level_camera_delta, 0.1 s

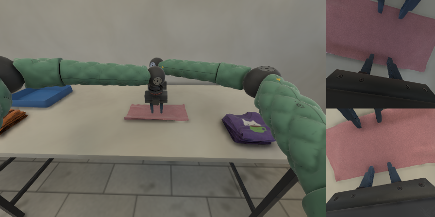R -36 396 722, 0 98 -21, -100 0 1, 38. L -34 393 602, 0 98 17, 100 0 0, 38. Base. Camera 442, 0 53 85, 100 0 0

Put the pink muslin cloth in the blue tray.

R501505500 L499505500 B500500500
